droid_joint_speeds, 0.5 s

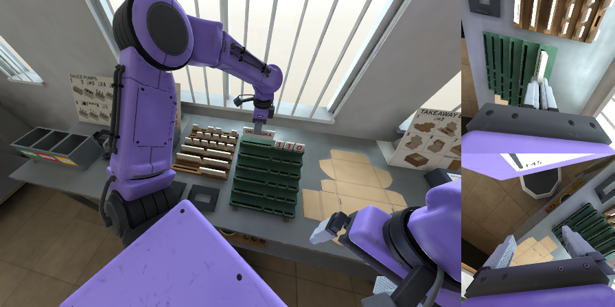R joints 128 40 96 131 95 114 -124, 258 -75 381, 0 0 -100, 0 100 0, 94. L joints 150 18 6 95 -3 -68 -32, 528 296 258, -1 0 -100, 86 51 -1, 7. Torso joints 783. Base. Head 43 51. Camera 106 52 694, 46 43 -78, 68 -73 0

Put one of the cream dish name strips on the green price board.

[0.00, 0.00, 0.00, 0.00, 0.00, 0.00, 0.00, 0.00, -0.06, -0.01, -0.01, 0.04, -0.07, 0.13, -0.04, 1.00, 0.000, 0.000, 0.000, 0.000, 0.00, 0.00]
